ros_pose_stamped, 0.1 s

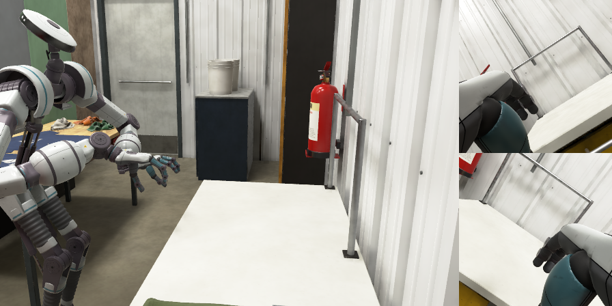R 610 -244 962, 41 4 -91, 91 8 41, 81, tips 21 8 153, 30 108 155, 6 109 154. L 571 137 861, 75 -5 -65, -65 5 -76, 80, tips 21 -8 153, 30 -108 155, 5 -109 154. Base. Camera 1114 -1736 1502, -13 96 -26, 99 13 0
right_pose: {position: {x: 0.6102, y: -0.2439, z: 0.9620}, orientation: {x: 0.659, y: 0.722, z: 0.154, w: 0.141}}
right_gripper: {position: 0.0806}
right_thumb: {thumb_x: 0.0214, thumb_y: 0.0075, thumb_z: 0.1530}
right_index: {index_x: 0.0298, index_y: 0.1083, index_z: 0.1546}
right_middle: {middle_x: 0.0057, middle_y: 0.1088, middle_z: 0.1542}
left_pose: {position: {x: 0.5709, y: 0.1368, z: 0.8613}, orientation: {x: -0.620, y: 0.665, z: -0.303, w: 0.284}}
left_gripper: {position: 0.0798}
left_thumb: {thumb_x: 0.0213, thumb_y: -0.0079, thumb_z: 0.1531}
left_index: {index_x: 0.0300, index_y: -0.1078, index_z: 0.1546}
left_middle: {middle_x: 0.0053, middle_y: -0.1085, middle_z: 0.1543}
base: {forward: 0.0000, left: 0.0000, turn_left: 0.000}

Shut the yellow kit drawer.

right_gripper: {position: 0.0808}
right_thumb: {thumb_x: 0.0215, thumb_y: 0.0077, thumb_z: 0.1530}
right_index: {index_x: 0.0297, index_y: 0.1087, index_z: 0.1544}
right_middle: {middle_x: 0.0058, middle_y: 0.1080, middle_z: 0.1545}
left_pose: {position: {x: 0.5688, y: 0.1589, z: 0.8862}, orientation: {x: -0.631, y: 0.677, z: -0.276, w: 0.259}}
left_gripper: {position: 0.0803}
left_thumb: {thumb_x: 0.0214, thumb_y: -0.0077, thumb_z: 0.1531}
left_index: {index_x: 0.0299, index_y: -0.1085, index_z: 0.1545}
left_middle: {middle_x: 0.0053, middle_y: -0.1087, middle_z: 0.1543}
base: {forward: 0.0002, left: -0.0001, turn_left: 0.000}
